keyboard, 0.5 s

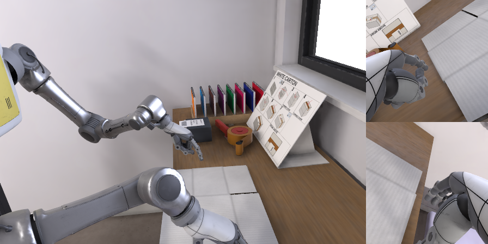R 38 521 441, 0 100 1, 99 1 -16, 82, tips 11 2 134, 25 100 136, 7 100 135, -11 101 131. L -44 528 913, -2 100 -8, -100 -2 1, 0, tips 27 -86 101, 31 -119 131, 5 -43 70, -11 -40 63. Base. Camera 1365, -3 38 92, 100 9 0

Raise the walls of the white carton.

R> d1 f23 w12 x4 thumb 1 1 0 index 0 0 -1 middle 0 -1 0 L> f24 s6
